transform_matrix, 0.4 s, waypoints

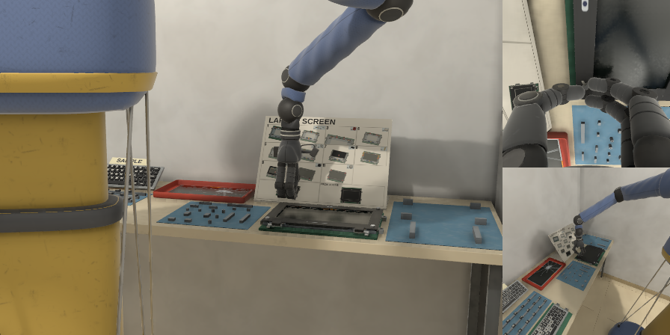R 608 -596 34, 0 0 -100, -90 43 0, 2, tips 0 -14 158, 15 11 160, -15 9 159. Base. Camera -1107 -268 442, 98 -12 -18, -12 -99 0
matrix: -0.433 -0.901 0.001 0.608 -0.901 0.433 0.001 -0.596 -0.001 0.000 -1.000 0.034; gripper: 0.002; thumb: 0.000 -0.014 0.158; index: 0.015 0.011 0.160; middle: -0.015 0.009 0.159
base: 0.000 0.000 0.000

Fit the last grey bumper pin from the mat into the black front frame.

matrix: -0.141 -0.990 0.000 0.605 -0.990 0.141 0.004 -0.591 -0.004 0.001 -1.000 0.035; gripper: 0.000; thumb: 0.000 -0.013 0.158; index: 0.015 0.009 0.159
